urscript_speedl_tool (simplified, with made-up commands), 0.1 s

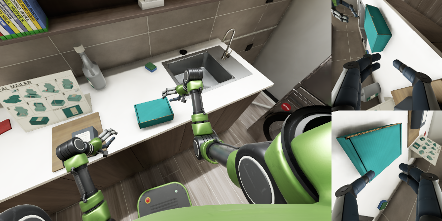R 13 676 537, -76 65 3, -65 -75 -14, 53, tips 0 -36 145, 12 35 147, -12 34 147. L -291 718 305, 46 52 72, -29 86 -43, 26, tips 0 22 145, 12 -21 147, -12 -21 147. Base. Camera 1742, 0 84 55, 100 0 0

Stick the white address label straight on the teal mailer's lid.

right: speedl(in_tool([0.000, 0.000, 0.000, 0.00, 0.00, 0.00]), a=5)
right: rq_move(149)
right: set_thumb([0.000, 0.000, 0.000])
right: set_index([0.000, 0.000, 0.000])
right: set_middle([0.000, 0.000, 0.000])
left: speedl(in_tool([-0.124, 0.114, -0.162, 0.11, -0.57, -0.71]), a=5)
left: rq_move(201)
left: set_thumb([0.000, 0.000, 0.000])
left: set_index([0.000, 0.000, 0.000])
left: set_middle([0.000, 0.000, 0.000])
set_base([0.000, 0.000, 0.00])
